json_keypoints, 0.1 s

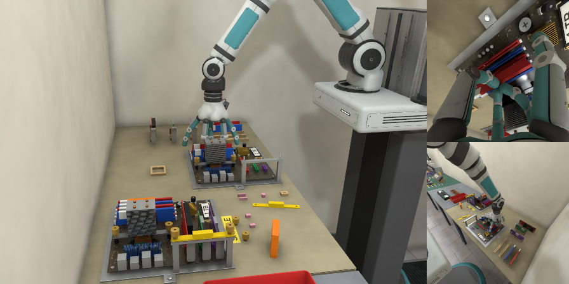R 550 -7 854, 2 9 -100, 2 100 9, 5, tips 0 -10 132, 90 -29 145, 7 9 133, -7 9 133, -89 -29 145. Base. Camera 761 1122 1332, -17 -91 -38, -98 18 1
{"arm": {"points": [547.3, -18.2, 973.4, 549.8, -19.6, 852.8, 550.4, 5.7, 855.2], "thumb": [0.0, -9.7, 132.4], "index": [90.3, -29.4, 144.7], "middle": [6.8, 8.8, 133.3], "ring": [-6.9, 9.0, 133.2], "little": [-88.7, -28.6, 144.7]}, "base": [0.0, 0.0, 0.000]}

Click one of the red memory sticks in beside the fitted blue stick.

{"arm": {"points": [547.4, -17.2, 968.5, 550.8, -16.2, 848.1, 551.3, 3.7, 850.0], "thumb": [0.0, -4.7, 128.4], "index": [89.3, -28.4, 144.7], "middle": [3.8, 5.8, 130.3], "ring": [-3.8, 5.0, 129.3], "little": [-88.8, -28.5, 144.6]}}
